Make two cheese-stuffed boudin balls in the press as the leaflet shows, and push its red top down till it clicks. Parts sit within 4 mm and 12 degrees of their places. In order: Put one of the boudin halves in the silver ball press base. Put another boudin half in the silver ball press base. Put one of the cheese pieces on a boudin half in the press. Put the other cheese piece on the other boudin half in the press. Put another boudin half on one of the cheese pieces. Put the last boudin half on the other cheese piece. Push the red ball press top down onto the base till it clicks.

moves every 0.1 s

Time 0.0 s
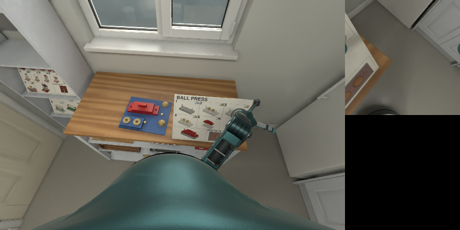C558 R590649322567574506511498401148t500416653i573542653m427542653e517644262 E498558

hold
R495497504500498501500
R489492511499495503500
R481486519498492505500
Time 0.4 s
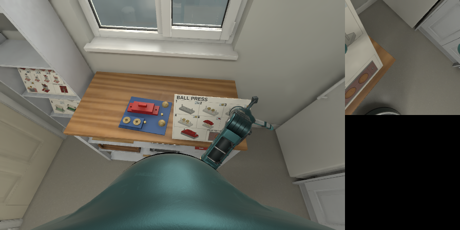C558 R587646326564576509517497401148t500416653i573542653m427542653e518643264 E498558

R473482526497488506500
R469480531497486507500
R467479532498485507500
R466480533499485507500
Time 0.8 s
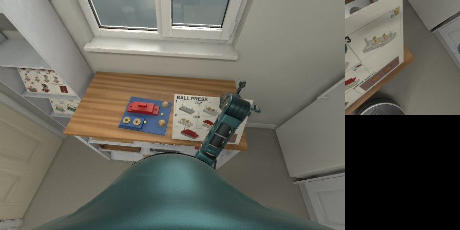C559 R573638339554582519537496407148t500416653i573542653m427542653e522639274 E498558

R466482533499484506500
R466485533499483506500
R466488533500483506500
R466491533500484505500
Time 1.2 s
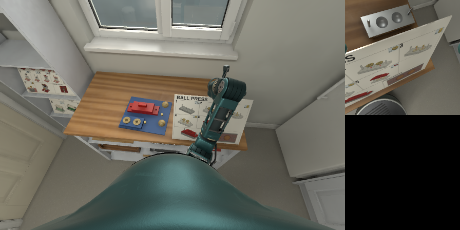C558 R559632352542586528557499418148t500416653i573542653m427542653e523633285 E498558

R466493533501483505500
R465495534502483505500
R466497533503483504500
R466498533503483503500
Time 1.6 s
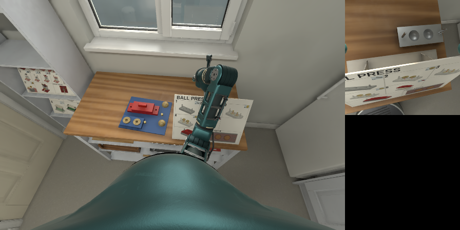C558 R543630367528588539576504435148t500416653i573542653m427542653e522628292 E498558

R466498533504483503500
R466498533505483502500
R467498532505484502500
R472498527504486501500
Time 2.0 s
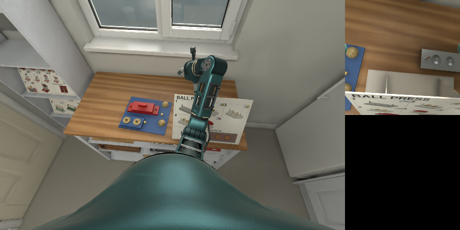C558 R528629382514586549590510457148t500416653i573542653m427542653e519624299 E498558

R480498519504490501500
R489499511502494501500
R496499504
R500500500501500500500
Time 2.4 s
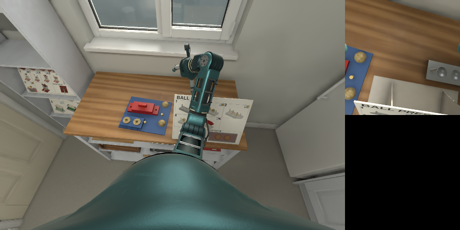C558 R522629388508584553593512466148t500416653i573542653m427542653e518622302 E498558

hold
hold
hold
R500500500
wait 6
R501500499
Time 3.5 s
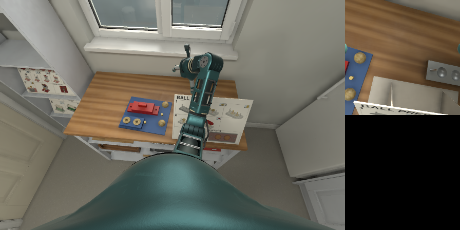C558 R522629388508584554593512466148t500416653i573542653m427542653e518623301 E498558

R506501494500503502500t500506500i495497500m505497500
R513502488500508503500t500512500i490494500m510494500
R520503481500512504500t500511500i490494500m510494500
R526504476500515506500t500509500i491495500m509495500
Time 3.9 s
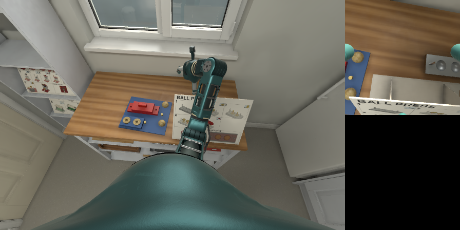C559 R526629384510584553590515459134t500425653i565538653m435538653e519626297 E498558

R528504474500517506500t500506500i491495500m509495500
R528504473500517506500t500505500i491495500m509495500
R528505473500517506500t500505500i491495500m509495500
R528505473501517506500t500507500i491495500m509495500
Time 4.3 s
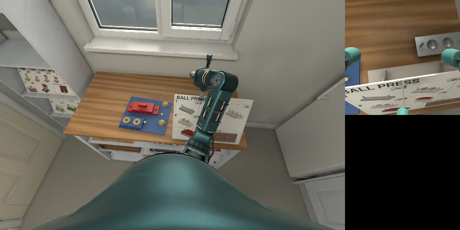C558 R540631371515585550573524436110t500434653i554531653m446531653e522631288 E498558

R527505473501517505500t500508500i490494500m510494500
R526505473501517505500t500508500i490494500m510494500
R525505473501517505500t500508499i490494499m510494499
R525504472501517505500t500508500i490494494m510494494
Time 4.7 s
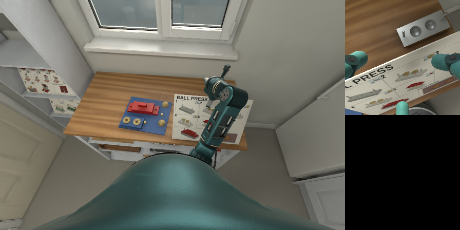C558 R552634359521586547551531420086t500443653i542524653m458524653e523636279 E498558

R525504472501517505500t500508500i490494490m510494490
R524505473502517505500t500509500i495497493m505497493
R524505473502518504500t500512494i496498493m504498493
R523504473502518504500t500512490
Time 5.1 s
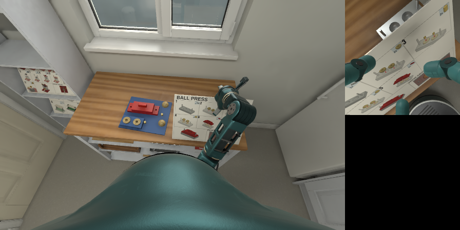C558 R563636347526587543526537411063t500455651i532519644m468519644e523640271 E498558

R522505473502517504500t500510493i496497497m504497497
R522505473502517504500t500512499i486492493m514492493
R522504474502517504500t500501499i500500499m500500499
R520504476502516503500t500502497i498499499m502499499
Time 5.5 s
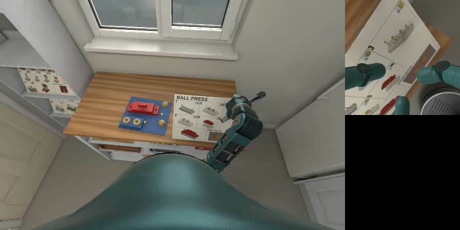C558 R572637336530587539503540409042t500468645i524514638m476514638e522642264 E498558

R515503481501512502500t500497495i506504501m494504501
R510503486501509502500t500498497i504503502m496503502
R505502493
hold
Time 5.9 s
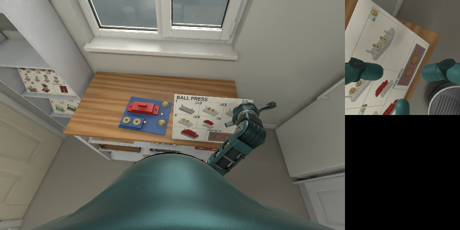C558 R578639328533587536486542411051t500465641i529517640m471517640e521643261 E498558

hold
hold
B501500505
R500499500 B502500514
B503500524
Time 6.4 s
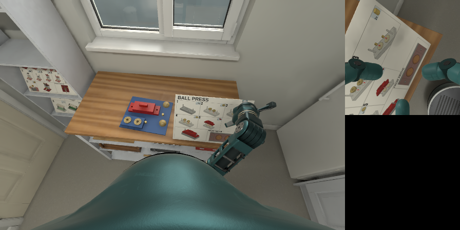C558 R578639328533587536486542411053t500465641i530517641m470517641e521643262 E498558

B505500533
R499500501 B507500542
B508500550
B508500557
